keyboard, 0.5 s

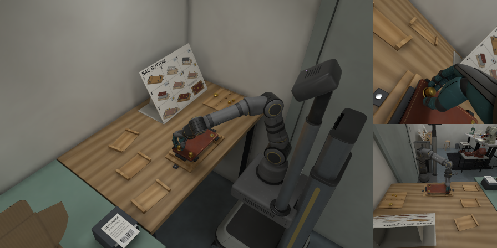R -22 949 950, 2 100 0, -66 1 75, 20, tips 13 23 104, 20 55 105, 5 56 105. Base. Camera 1006, 1 65 76, 100 -1 0

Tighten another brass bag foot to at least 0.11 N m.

> w1 q48
